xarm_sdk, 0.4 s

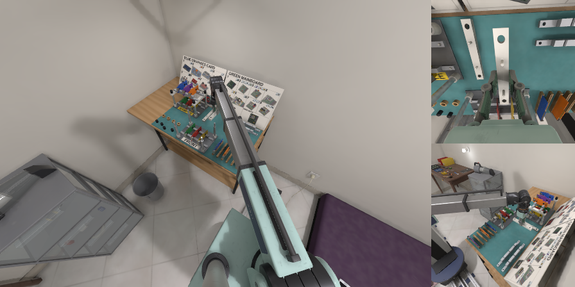R 662 638 108, 1 0 -100, 0 -100 0, 21. Base. Camera 15 210 826, 47 32 -82, 56 -83 0
arm.set_servo_cartesian([662.4, 638.1, 107.5, -180.0, -0.3, 0.1])
arm.set_gripper_position(183)
base.move(0.0, 0.0, 0.0)

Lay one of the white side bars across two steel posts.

arm.set_servo_cartesian([571.1, 602.6, 173.6, -180.1, -0.2, 0.1])
arm.set_gripper_position(0)
base.move(0.1, -0.2, 0.0)
